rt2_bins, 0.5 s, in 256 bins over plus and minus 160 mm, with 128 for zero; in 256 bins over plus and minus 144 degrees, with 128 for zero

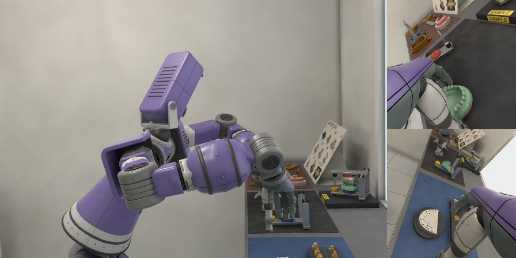R 468 -369 182, 0 0 -100, 36 93 0, 85, tips 15 -3 125, 21 97 125, 4 97 125, -13 97 121. L 481 258 25, 0 0 -100, -20 -98 0, 79, tips 15 2 124, 21 -92 125, 4 -93 125, -12 -94 122. Base. Camera 401 -1424 558, -12 99 -12, 99 11 -6

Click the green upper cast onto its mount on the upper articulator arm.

0 128 128 128 128 128 128 28 128 128 128 128 128 128 128 128 128 128 128 128 128 128 128 128 128 128 94 128 121 128 128 137 128 128 135 128 128 135 128 128 128 128
